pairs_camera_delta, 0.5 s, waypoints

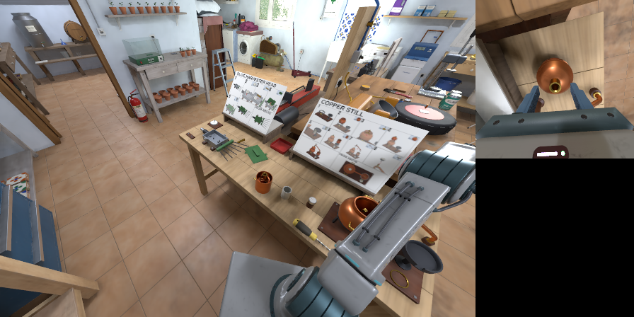R 747 160 668, 0 72 69, 60 56 -58, 60. Base. Camera 690, 0 -71 -70

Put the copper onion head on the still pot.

position x=+0 y=+15 z=+15 rotation rx=+0.0 ry=+0.0 rz=-0.3 | base forward=+0 left=+0 turn_left=+0.0
